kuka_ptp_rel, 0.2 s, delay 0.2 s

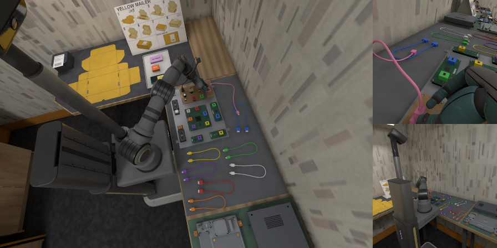R joints -44 66 26 60 112 -91 3, 459 341 48, 58 0 -81, 0 -100 1, 6, tips 14 27 105, 13 52 106, 6 38 53. Torso joints 530. Base. Camera 307 -238 903, -2 41 -91, 97 -22 -12

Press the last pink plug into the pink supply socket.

PTP_REL {A1 0.92, A2 -3.86, A3 0.92, A4 2.61, A5 0.13, A6 -1.60, A7 -4.93}
GRIP(24.6)
SET_thumb({thumb_x -0.5, thumb_y -4.9, thumb_z 0.6})
SET_index({index_x -0.3, index_y 5.5, index_z 0.8})
SET_middle({middle_x 0.0, middle_y -0.9, middle_z 3.0})
